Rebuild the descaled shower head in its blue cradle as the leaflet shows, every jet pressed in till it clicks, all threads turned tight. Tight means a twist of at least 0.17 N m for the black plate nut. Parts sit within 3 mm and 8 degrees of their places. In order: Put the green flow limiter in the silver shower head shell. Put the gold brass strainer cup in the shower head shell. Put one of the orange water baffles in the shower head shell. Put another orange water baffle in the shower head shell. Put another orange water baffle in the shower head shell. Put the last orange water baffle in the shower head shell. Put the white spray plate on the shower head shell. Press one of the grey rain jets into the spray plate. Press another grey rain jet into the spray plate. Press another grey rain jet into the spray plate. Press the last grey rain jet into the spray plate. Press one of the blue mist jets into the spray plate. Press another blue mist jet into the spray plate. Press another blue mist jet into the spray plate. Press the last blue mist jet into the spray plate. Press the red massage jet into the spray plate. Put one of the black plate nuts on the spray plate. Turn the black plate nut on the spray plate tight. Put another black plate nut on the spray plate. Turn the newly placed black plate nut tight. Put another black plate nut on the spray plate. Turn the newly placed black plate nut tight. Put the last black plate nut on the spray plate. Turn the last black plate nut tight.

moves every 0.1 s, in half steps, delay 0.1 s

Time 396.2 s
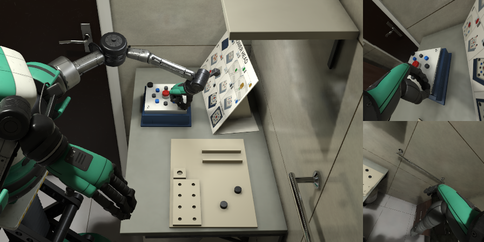C543 R462654361500600501598500482096t515488623i521606624m504606625r487607622l472604602e397673333 L502768555500600500551500414017t515470624i524438626m506439625r490460560l479460554e436701555

L500500500499606502500
L500500500499608502500r500499498l500499498
L500500500497608501500
L500500500498608499500
L500500500498606499500r500499499l500499499
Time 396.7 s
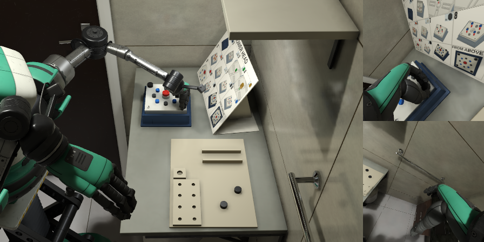C543 R462654361500600501598500482096t515488623i521606624m504606625r487607622l472604602e397673333 L502768555500600500456500410017t516470624i523438626m506439625r490459558l479459552e415704568

L500500500499606502500
L500500500499606502500e421522518
L497500501497604501500t500486496m500505498r499499499
L497500501497598501500
L499500502498590499500e477508501
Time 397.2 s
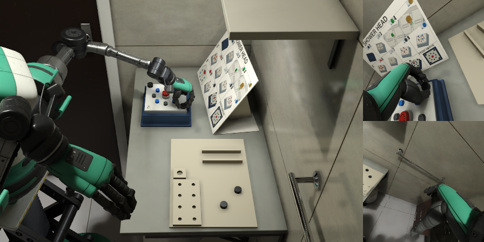C543 R462654361500600501598500482096t515488623i521606624m504606625r487607622l472604602e397673333 L502767554499600501401500484017t516470624i524438626m506439625r490458556l478458551e396709573

L499500502497586501500
L499502502496586503500
L501502503498586503500
L499500502499590502500
L499500502496594503500
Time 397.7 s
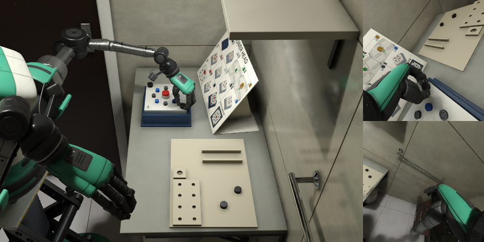C543 R462654361500600501598500482096t515488623i521606624m504606625r487607622l472604602e397673333 L502767555500600502420499560017t516470624i524438626m506439625r490458556l478458551e401708572

L499500502496600503500
L499498502498606503500e605474462
L499498502498608503500
L499498502498608503500
L500498500499608502500
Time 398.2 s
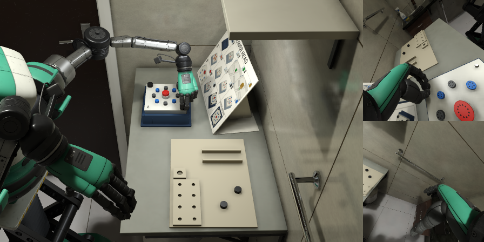C543 R462655361500600501598500482096t515488623i521606624m504606625r487607622l472604602e397673333 L502767555501600500502500600017t516469624i524437626m506438625r490458556l478458551e427703562

L500498500499608502500
L500498500500608504500
L500498500500608504500e578512404
L498496499501594503500m499508497r500499499
L500496500501574503500
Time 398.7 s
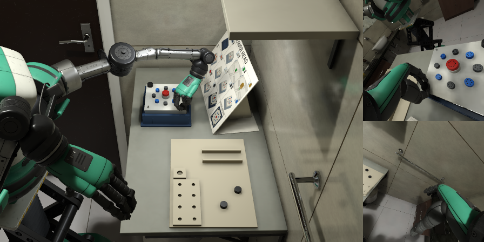C543 R462655361500600501598500482096t515488623i521606624m504606625r487607622l472604602e397673333 L502768555501600500583499556017t515469624i524438626m506438625r490458556l478458551e448706541

L500496500501546503500
hold
L500496500500504500500
hold
Lt500488496m500506497
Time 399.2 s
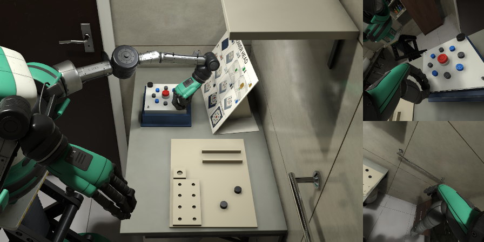C543 R462654361500600501598500482096t515488623i521606624m504606625r487607622l472604602e397673333 L502768555500600499593500537016t515469624i524438626m505438625r490457556l478458551e449706539

Lt500494499i500504499m500503499
L498498499500496500500t500501500i500499500m500500501
L498496499500482500500m500499500
L500496500500462500500t500501500i499498500m500498500
L500496500500436500500t500501500i500498500m500498500
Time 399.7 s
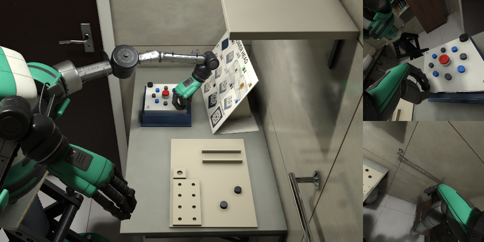C543 R462654361500600501598500482096t515488623i521606624m504606625r487607622l472604602e397673333 L502767555500600500587500549020t514472624i524436626m505436626r490457556l478458551e449706540

L500498500501412498500t500503500i500497500m500497500
L498498499501396498500t501506500i500493500m500494500r500501502l500500502e437480581
L497498501500390500500t501504500r500502506l500501504
L498498499498390499500i500497500m501496500r500501505
L500500500499390497500l501502505
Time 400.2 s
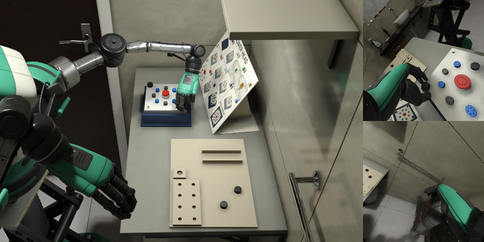C543 R462654361500600500598500482096t515488623i521606624m504606625r487607622l472604602e397673333 L502767555499600501515499599032t515477625i523429626m505430626r490459561l478459554e432703558

L501498498499390497500i500500499r500502503
L499498497499390497500m500500499r500502504
L499498497501394498500l500500502
L501498498501398498500r500500502
L502498497499402497500r500499501e425520516
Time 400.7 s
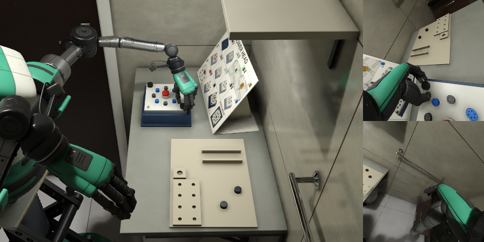C543 R462654361500600501598500482096t515488623i521606624m504606625r487607622l472604602e397673333 L502767555499600501426498567032t515477624i523429625m506430625r490461565l478460559e404706572

L500500496499408497500r500499501
L501500498501412498500
L501498498501414498500l501501501e479504500
L501498498501412498500
L502498501501408498500
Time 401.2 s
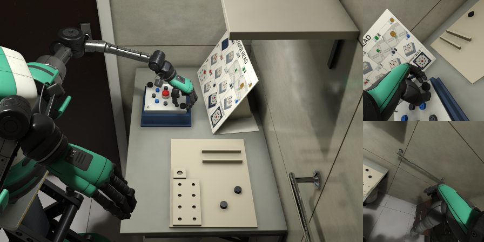C543 R462654361500600500598500482096t515488623i521606624m504606625r487607622l472604602e397673333 L502767555499600500400499492032t515477624i523429625m506429625r490460566l479461560e396709573

L502500501503402499500
L503498499503398499500
L503500499503394499500
L500500500502390501500e592482474
L499500502502390501500
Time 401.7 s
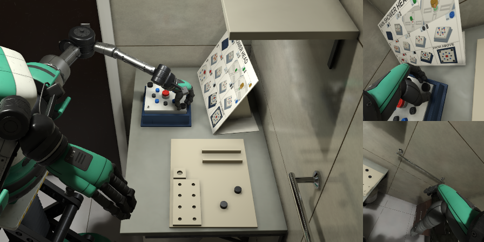C543 R462654361500600500598500482096t515488623i521606624m504606625r487607622l472604602e397673333 L502767555501600499447500415033t515477624i523429625m506429625r490460566l479461560e411705569

L499498502502390501500e595478457
L498502499501390503500
L498498499501390503500
L498500499501390503500e578496442
L498498499501392503500
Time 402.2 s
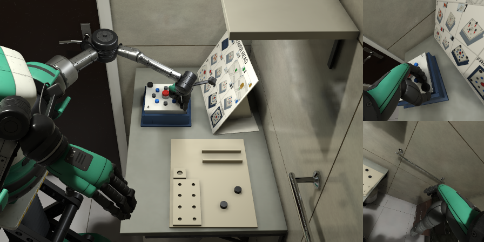C543 R462654361500600500598500482096t515488623i521606624m504606625r487607622l472604602e397673333 L502767555501600500543499410033t515477624i523429625m506429625r490460566l479461560e434702557

L499498497502392501500
L498500499502400501500
L498500499500422500500e534508464
L497498501500448500500
L499498502500474500500
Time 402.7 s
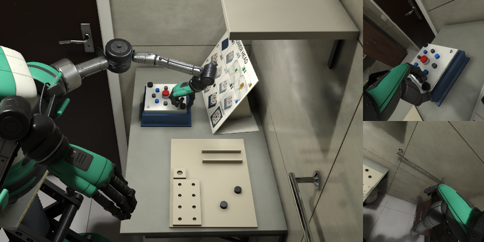C543 R462655361500600500598500482096t515488623i521606624m504606625r487607622l472604602e397673333 L502767554500600500594500467033t515477624i523429625m506429625r490460566l479461560e444705546

hold
hold
hold
Lt500495500i500503500m500504500
L500500500500502500500i500504500
L498500499500504500500t500495500i500504500m500504500
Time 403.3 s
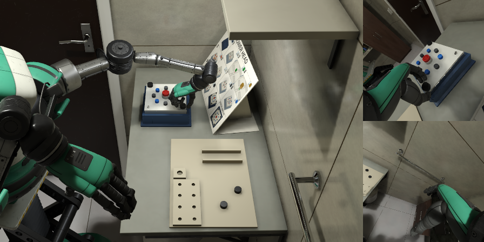C543 R462654361500600501598500482096t515488623i521606624m504606625r487607622l472604602e397673333 L502767555500600500596500470028t515474625i523431625m506431625r490460566l479461560e445705546

Lt500495500i500504500m500504500
L499500502500502500500t500498500i500504500m500504500
L499500502500502500500t500501499i500504500m500504500
L499500502500504500500t500501499i500504500m500504500
L500500500500508500500i500504500m500504500
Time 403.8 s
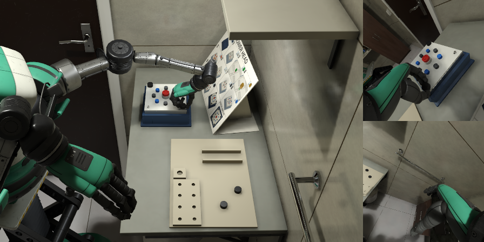C543 R462654361500600501598500482096t515488623i521606624m504606625r487607622l472604602e397673333 L502767555499600500595500468021t515472624i524437625m506437625r490460566l479461560e444705546

L500500500500524500500t500499500i500499500m501500500e491486509
L500500500500546500500t500493499i500502499m500501499r500500499l500500499
L502498501498574499500t501487497i499504498m500503498r500500497l500500497
L502500501498594499500t500490498l501500497
L500498500500604500500t500491498m500504498r500500497
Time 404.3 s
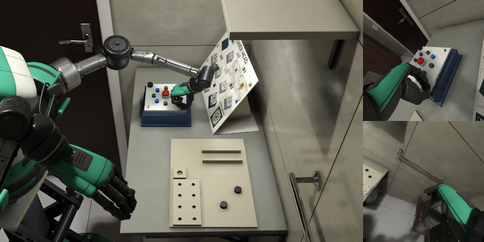C543 R462655361500600501598500482096t515488623i521606624m504606625r487607622l472604602e397673333 L502768555500600499573500431018t516471624i524437625m506438625r490460564l479461558e438702553

L500498500500608500500t500490497i499505499m500505498r500500497l501499497
L500498500500608500500t500488497e429496554
L500498500500606500500i499506498m500506498r500500497l500500498
L500500500499606502500t500487496m500505498r500500497l500500498
L500498500499608502500l500500498
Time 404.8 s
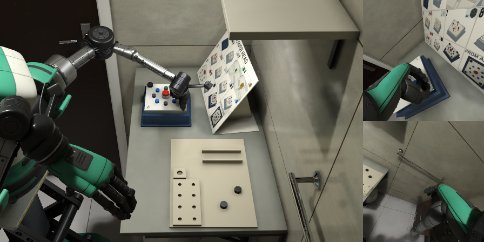C543 R462654361500600501598500482096t515488623i521606624m504606625r487607622l472604602e397673333 L502768555500600500483500401017t516471624i523438625m506439625r490460560l479461554e419703566

L500498500497608501500r500499498l500499498
L499500502497606501500
L499500502498604499500
L500500500498604499500r500499499l500499499
L499500502497598501500e459512505
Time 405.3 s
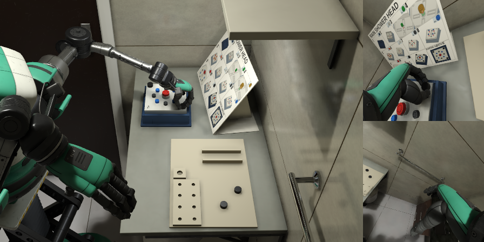C543 R462654361500600501598500482096t515488623i521606624m504606625r487607622l472604602e397673333 L502768554500600501409500460017t516470624i523438625m506439625r490459558l479460552e398708573

L499498502497590501500
L501500503497586501500t500488497i499506499r499499499l500499499
L499500502497584501500
L499500502497586501500
L499500502498590503500
